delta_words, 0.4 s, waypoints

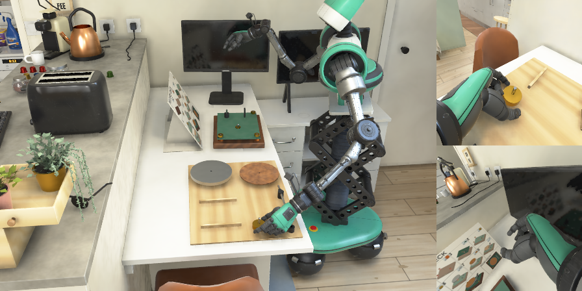R 37 652 2191, -68 64 -36, -47 -1 88, 20, tips 14 23 124, 15 71 126, 7 44 74, -10 40 66, -22 39 59. L 135 1012 1199, -67 67 32, 44 0 90, 42, tips 15 -8 125, 15 -85 126, 6 -44 74, -10 -40 66, -21 -39 59. Base. Camera 1034, -1 49 87, 100 2 0

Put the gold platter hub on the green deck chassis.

R right 0 open 1t500500500i500500500m500500500r500500499l500500499 L right 0 close 21t500485500i500516500m500500501r500500501l500500501 B500500500
